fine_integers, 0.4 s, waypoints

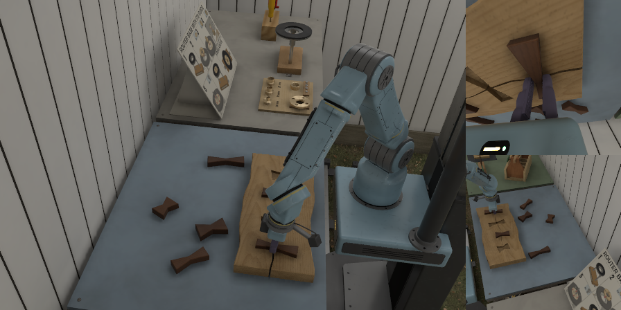R 368 361 48, 8 0 -100, 12 99 1, 16. Camera 388 1124 970, 9 -76 -64, -99 -14 3
36793,36113,4837,1831,30517,58,1595

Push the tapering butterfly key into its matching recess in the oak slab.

36712,36172,5740,1862,31039,21,2734
